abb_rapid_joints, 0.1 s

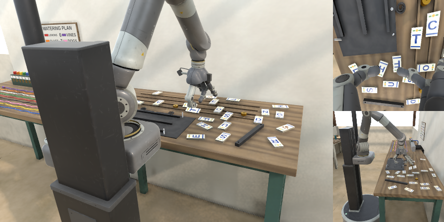R joints 52 20 44 120 -29 54 -6, 500 -89 955, 2 5 -100, 99 -14 2, 40, tips 0 -33 158, 30 125 157, 0 31 160, -30 125 157. Torso joints 732. Base. Camera -522 -505 1382, 80 46 -38, 47 -88 -6
MoveAbsJ [52.0,19.7,44.0,119.6,-28.9,53.8,-6.0], vmax, fine, tool0;
g_MoveTo 39.8;
Set_thumb [0.0,-32.5,158.2];
Set_index [30.3,124.7,157.0];
Set_middle [0.0,30.6,160.0];
Set_ring [-30.3,124.7,157.0];
Set_torso [731.7];
Set_base [0.0,0.0,0.0];

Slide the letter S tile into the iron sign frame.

MoveAbsJ [47.3,22.0,36.0,116.5,-27.4,50.2,17.6], vmax, fine, tool0;
g_MoveTo 39.7;
Set_thumb [0.0,-32.5,158.1];
Set_index [30.3,124.2,156.5];
Set_middle [0.0,30.9,160.1];
Set_ring [-30.3,124.2,156.5];
